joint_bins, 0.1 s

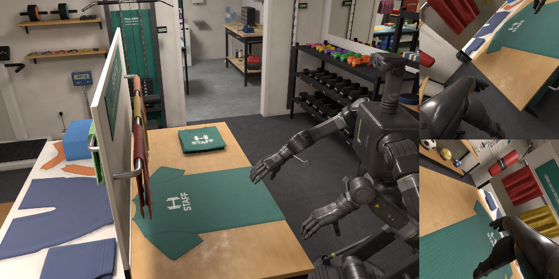R joints 54 11 -62 105 13 -78 25, 505 66 979, 43 -9 -90, 70 66 26, 96, tips 15 -12 123, 21 106 124, 4 106 125, -13 107 122, -28 104 102. L joints -15 52 41 130 62 -91 12, 323 432 998, 0 0 -100, -100 0 0, 96, tips 15 12 123, 21 -106 124, 4 -106 125, -13 -107 122, -28 -104 102. Torso joints 326. Base. Camera 600 1386 1837, 10 -89 -44, -100 -9 -3

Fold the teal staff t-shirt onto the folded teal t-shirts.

124 127 132 128 131 118 142 255 128 128 128 128 128 128 128 128 128 128 128 128 128 128 128 128 128 128 128 128 128 128 255 128 128 128 128 128 128 128 128 128 128 128 128 128 128 128 128 128 128 128
